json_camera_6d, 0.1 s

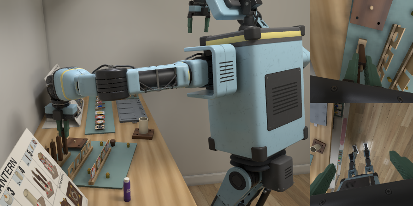R 228 -382 1440, -1 95 32, 80 -18 57, 110. L -362 123 1094, -1 95 32, 100 4 -8, 13. Base. Camera 578, 1 -95 -31
{"right": {"position": [0.228, -0.382, 1.440], "rotation": [-0.600, -0.261, 0.756, 0.800, -0.179, 0.573], "gripper": 0.110}, "left": {"position": [-0.362, 0.123, 1.094], "rotation": [0.086, -0.322, 0.943, 0.996, 0.041, -0.076], "gripper": 0.013}, "base": [0.000, 0.000, 0.000]}

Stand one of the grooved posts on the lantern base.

{"right": {"position": [0.228, -0.382, 1.440], "rotation": [-0.600, -0.261, 0.756, 0.800, -0.179, 0.573], "gripper": 0.110}, "left": {"position": [-0.362, 0.116, 1.091], "rotation": [0.086, -0.322, 0.943, 0.996, 0.042, -0.076], "gripper": 0.000}, "base": [0.000, 0.000, 0.000]}
